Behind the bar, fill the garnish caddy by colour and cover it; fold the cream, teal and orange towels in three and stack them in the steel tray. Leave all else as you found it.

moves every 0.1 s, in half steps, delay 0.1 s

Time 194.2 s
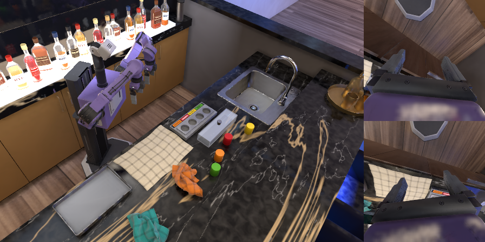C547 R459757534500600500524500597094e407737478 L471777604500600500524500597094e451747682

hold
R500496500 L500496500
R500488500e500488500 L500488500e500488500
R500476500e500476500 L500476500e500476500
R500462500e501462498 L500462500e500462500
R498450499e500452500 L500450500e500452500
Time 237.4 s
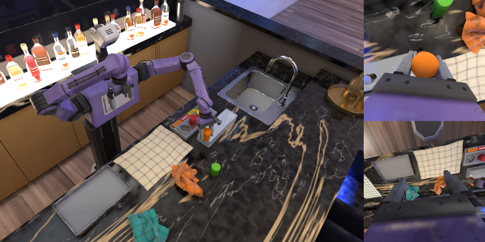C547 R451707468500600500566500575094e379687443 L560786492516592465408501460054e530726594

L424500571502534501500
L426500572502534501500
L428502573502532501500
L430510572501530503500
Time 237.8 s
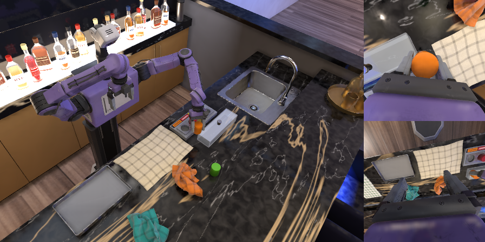C547 R451707469500600500566500575094e380687443 L549786503510593464403501476054e527728605

L434522569499528502500
L444538560499524502500
L455550550500518500500
L468548536502512501500
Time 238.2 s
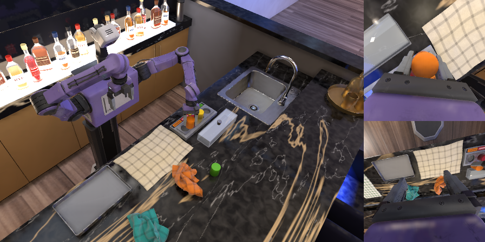C547 R451707469500600500566500575094e379687443 L537789515503592462400500493054e522735620

L478538523502508501500
L488522512
L493510506
hold
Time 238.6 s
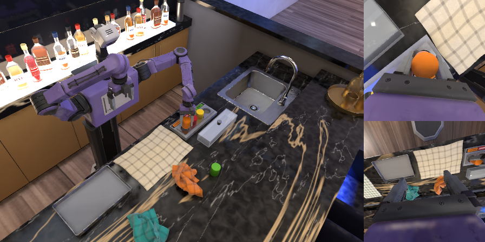C547 R451707469500600500566500575094e380687443 L534795519501593463400500498054e520737622

hold
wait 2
L500500500
L501506498
L501510498
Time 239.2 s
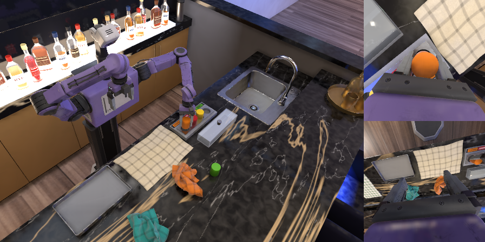C547 R451707469500600500566500575094e379687443 L534796519501593463400500498054e520738622

L501514498
L500514500
L500514500
L500512500
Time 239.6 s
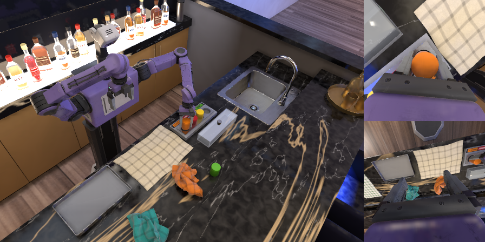C547 R451707469500600500566500575094e379687443 L534798519500593463400500498054e520738622

L500512500
L500514500
L500514500
L498514499
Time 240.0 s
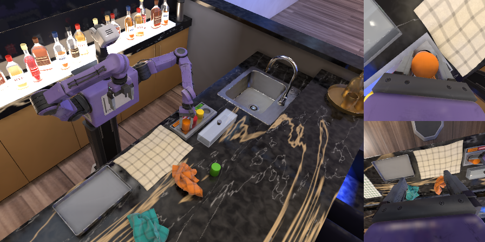C547 R451707469500600500566500575094e379687443 L534801519501593463400500498054e521738622

L498514499
L497514501
L500514500
L500512500
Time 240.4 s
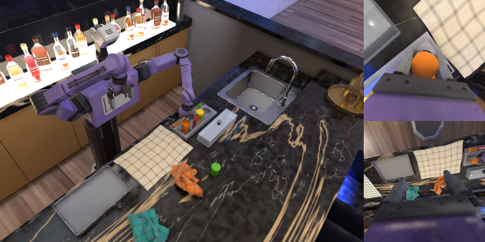C547 R451707469500600500566500575094e379687443 L534803519501593463400500498054e521738621

L500498500
hold
L500498500
hold
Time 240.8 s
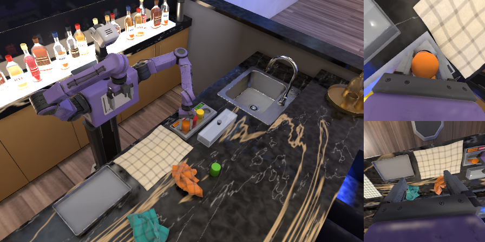C547 R451707468500600500566500575094e379687443 L534803519501593463400500498054e521738621

hold
hold
L500500500500500500510
L500500500500500500509
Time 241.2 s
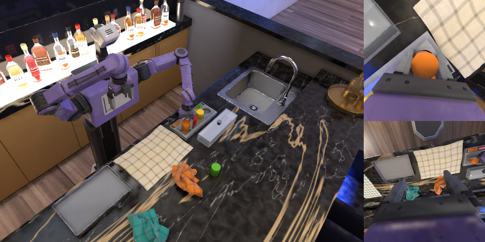C547 R451707469500600500566500575094e379687443 L534803519501593463400500498054e521738621

hold
hold
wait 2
L500480500
L500456500500500500503
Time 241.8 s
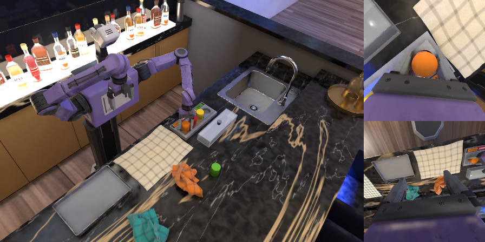C547 R451707469500600500566500575094e379687443 L534803519501593463400500498063e521738621

L501424498
L503406493500498500508
L516412465498490499500
L530430434496480498511
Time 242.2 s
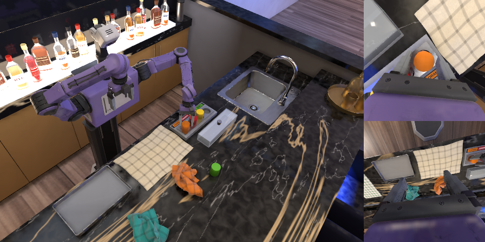C547 R451707469500600500566500575094e380687443 L534793519501593462400500498063e520737622

L544454408496472498500
L549470397494468499503
L552478394492468499500
L552484394490468498500
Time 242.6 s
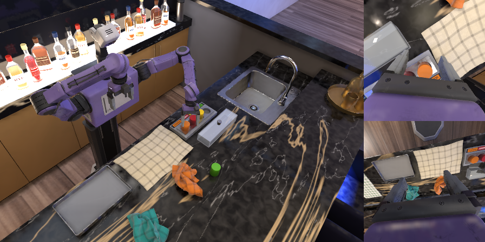C547 R451707469500600500566500575094e379687443 L540783506506592461401500485077e525728611

L554486395490468498500
L554492395490468498500
L557500394489468495500
L559508395489468495500
